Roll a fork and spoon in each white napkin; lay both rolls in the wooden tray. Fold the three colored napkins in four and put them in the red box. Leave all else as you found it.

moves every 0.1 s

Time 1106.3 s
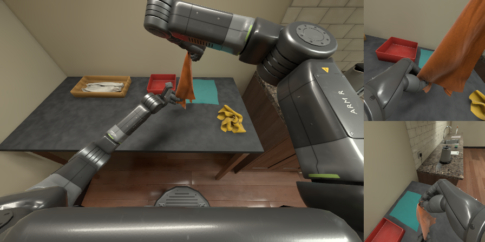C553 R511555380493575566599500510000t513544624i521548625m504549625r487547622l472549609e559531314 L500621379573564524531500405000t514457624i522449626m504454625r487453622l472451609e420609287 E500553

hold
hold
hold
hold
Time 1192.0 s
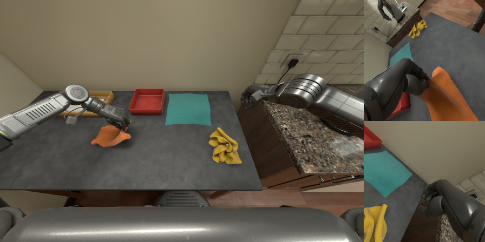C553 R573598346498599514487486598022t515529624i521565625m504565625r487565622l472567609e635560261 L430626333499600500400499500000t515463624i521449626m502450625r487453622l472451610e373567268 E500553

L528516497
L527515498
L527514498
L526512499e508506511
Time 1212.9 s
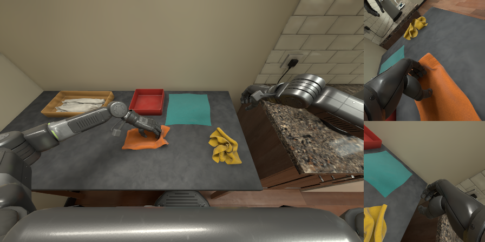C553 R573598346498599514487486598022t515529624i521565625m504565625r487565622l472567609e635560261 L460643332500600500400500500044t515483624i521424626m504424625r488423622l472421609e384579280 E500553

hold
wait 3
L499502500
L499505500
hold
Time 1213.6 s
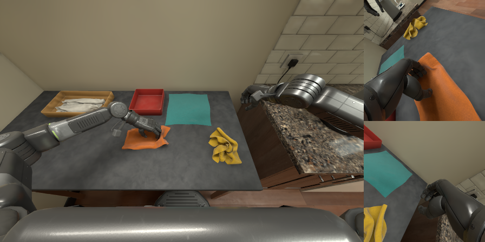C553 R573598346498599514487486598022t515529624i521565625m504565625r487565622l472567609e635560261 L460644332500600500400500500044t515483624i521424626m504424625r488423622l472421609e384580280 E500553

hold
hold
L500500499
L500501499
L500502499
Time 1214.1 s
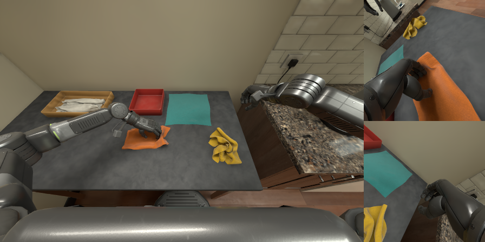C553 R573598346498599514487486598022t515529624i521565625m504565625r487565622l472567609e635560261 L460645332500600500400500500044t515483624i521424626m504424625r488423622l472421609e384580280 E500553

L499503500
L499504500
L499504499
hold
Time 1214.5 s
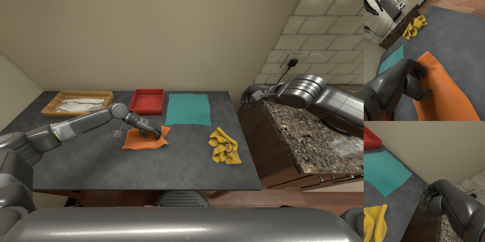C553 R573598347498599514487486598022t515529624i521565625m504565625r487565622l472567609e635560262 L460645332501600500400501500044t515483624i521424626m504424625r488423622l472421609e384580281 E500553

Lt500499500
hold
Li501500500
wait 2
L499503499t500495500i500505500m500505500r500505500l500505500
hold
Li500505500m500505500r500505500l500505500
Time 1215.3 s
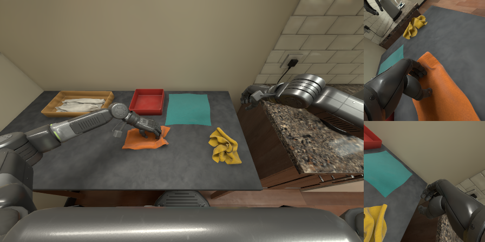C553 R573598346498599514487486598022t515529624i521565625m504565625r487565622l472567609e635560261 L460645332501600500400501500040t515482624i521426625m504427625r488426622l472424609e384580281 E500553

Lt500495500i500505500m500505500r500506500l500505500
Li500505500m500505500r500506500l500505500
Lt500495500i500505500m500505500r500506500l500505500
Lt500495500i500505500m500505500r500506500l500505500
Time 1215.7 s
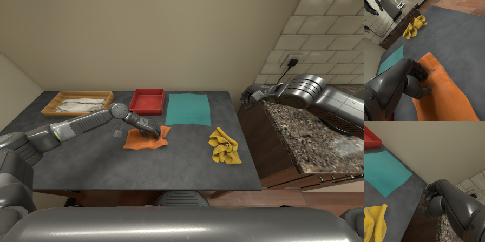C553 R573598346498599514487486598022t515529624i521565625m504565625r487565622l472567609e635560261 L460645332501600500400501500030t515477625i521432626m504434625r488434622l472431609e384580281 E500553

Lt500495500i500506500m500505500r500506500l500505500
Lt500494500i500506500m500505500r500506500l500505500
Lt500494500i500506500m500505500r500506500l500506500
Lt500494500i500506500m500505500r500506500l501506500
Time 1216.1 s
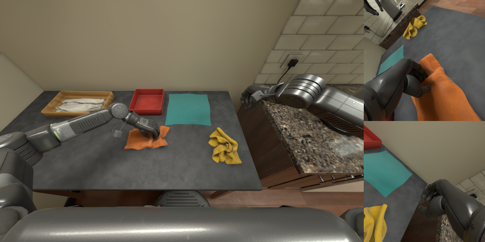C553 R573598346498599514487486598022t515529624i521565625m504565625r487565622l472567609e635560261 L460645332501600500400501500020t515473625i521437626m504439625r488441622l472437609e384580281 E500553

Lt500494500i500507500m500505500r500506500l501506500
Lt500494499i500507499m500505500r500506500l500506500
Lt500494499i500507499m500505500r500506499l500505500
Lt501493499i500507499m500505500r500506499l500505500
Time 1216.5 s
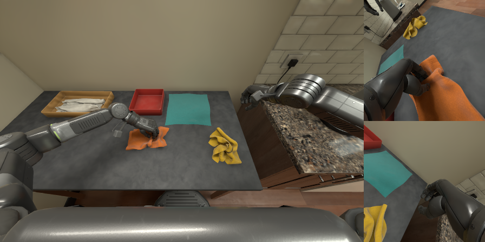C553 R573598346498599514487486598022t515529624i521565625m504565625r487565622l472567609e635560261 L460645332501600500400501500008t514468625i521444626m504446625r487449622l472445609e384580281 E500553

Lt501498500i500501500m500505500l500506500
Lm500505500
L498503499t501495499i499502499m500503500
Lt502482495i499510497m500503498
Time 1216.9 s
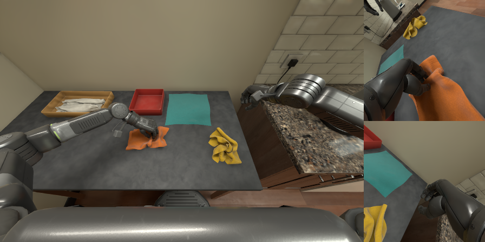C553 R573598346498599514487486598022t515529624i521565625m504565625r487565622l472567609e635560261 L460645332501600500400501500007t515469625i521445626m504450626r487453621l472451610e384580281 E500553

Lt503469488i498516494m500506496
Lt505460481i498521491m501508495
hold
L499504499m501509495
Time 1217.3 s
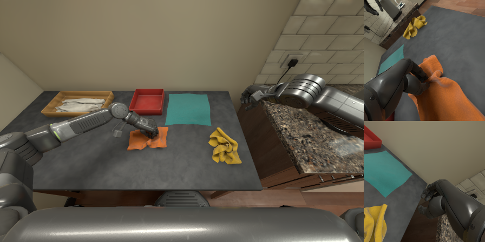C553 R573598346498599514487486598022t515529624i521565625m504565625r487565622l472567609e635560261 L460645332501600500400501500000t514464624i521450625m505449625r487453621l472451609e384580281 E500553

Lm500510495
L499503498
hold
Lt506464482i498518491
hold
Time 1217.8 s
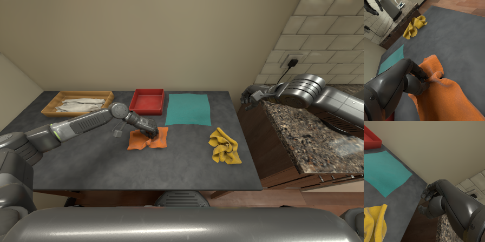C553 R573598346498599514487486598022t515529624i521565625m504565625r487565622l472567609e635560261 L460645332501600500400501500000t514464624i521450625m504449625r487453621l472451609e384580281 E500553

hold
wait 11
L499496500
L499491499
L500486499t506464482
